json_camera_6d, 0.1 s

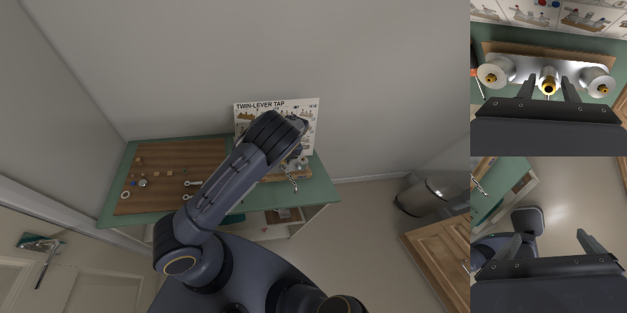R 470 106 294, 0 62 78, 90 34 -26, 110. L 222 27 786, -1 61 79, 99 -10 8, 50. Base. Head 25 52. Camera 1584, 0 -62 -78
{"right": {"position": [0.470, 0.106, 0.294], "rotation": [0.429, -0.708, 0.561, 0.903, 0.337, -0.265], "gripper": 0.110}, "left": {"position": [0.222, 0.027, 0.786], "rotation": [-0.131, -0.783, 0.609, 0.991, -0.100, 0.084], "gripper": 0.050}, "base": [0.000, 0.000, 0.000], "head": [0.442, 0.901]}

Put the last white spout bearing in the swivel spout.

{"right": {"position": [0.470, 0.106, 0.294], "rotation": [0.429, -0.709, 0.560, 0.903, 0.337, -0.266], "gripper": 0.110}, "left": {"position": [0.222, 0.009, 0.764], "rotation": [-0.130, -0.783, 0.608, 0.991, -0.100, 0.084], "gripper": 0.050}, "base": [0.000, 0.000, 0.000], "head": [0.442, 0.901]}
